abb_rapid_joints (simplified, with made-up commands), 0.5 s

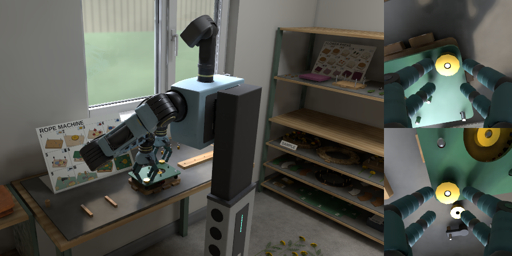R joints 83 33 -115 112 -108 66 -165, 367 -91 76, 0 0 -100, 35 94 0, 35, tips 19 -25 131, 19 26 131, -19 25 131, -19 -25 131. L joints 43 42 -83 128 -135 91 147, 289 96 76, 3 -1 -100, 45 90 1, 35, tips 18 26 131, 19 -25 131, -19 -25 131, -19 25 131. Torso joints 763. Base. Camera -686 1075 820, 56 -76 -34, -79 -61 4
T_ROB_R: MoveAbsJ [82.8,32.8,-115.0,112.1,-107.9,65.9,-165.0], v10, fine, tool0;
T_ROB_R: g_MoveTo 35.2;
T_ROB_R: Set_thumb [18.7,-25.3,130.8];
T_ROB_R: Set_index [18.6,26.0,131.0];
T_ROB_R: Set_middle [-18.6,25.0,131.0];
T_ROB_R: Set_ring [-18.6,-25.1,130.7];
T_ROB_L: MoveAbsJ [42.8,41.7,-83.0,128.1,-134.8,90.6,147.2], v10, fine, tool0;
T_ROB_L: g_MoveTo 34.9;
T_ROB_L: Set_thumb [18.4,25.6,130.9];
T_ROB_L: Set_index [18.6,-25.4,131.0];
T_ROB_L: Set_middle [-18.6,-25.1,130.9];
T_ROB_L: Set_ring [-18.6,25.1,130.8];
Set_torso [762.9];
Set_base [0.0,0.0,0.0];

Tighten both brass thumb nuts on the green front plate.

T_ROB_R: MoveAbsJ [82.4,33.2,-114.6,112.5,-108.1,66.3,-160.6], v10, fine, tool0;
T_ROB_R: g_MoveTo 0.0;
T_ROB_R: Set_thumb [18.7,-6.1,124.9];
T_ROB_R: Set_index [18.6,-2.2,121.0];
T_ROB_R: Set_middle [-18.6,-3.2,121.1];
T_ROB_R: Set_ring [-18.6,2.7,120.7];
T_ROB_L: MoveAbsJ [43.6,41.6,-83.9,128.3,-134.4,90.2,142.8], v10, fine, tool0;
T_ROB_L: g_MoveTo 13.3;
T_ROB_L: Set_thumb [18.4,16.9,130.9];
T_ROB_L: Set_index [18.6,-17.2,131.1];
T_ROB_L: Set_middle [-18.6,-18.5,130.9];
T_ROB_L: Set_ring [-18.6,18.5,130.8];
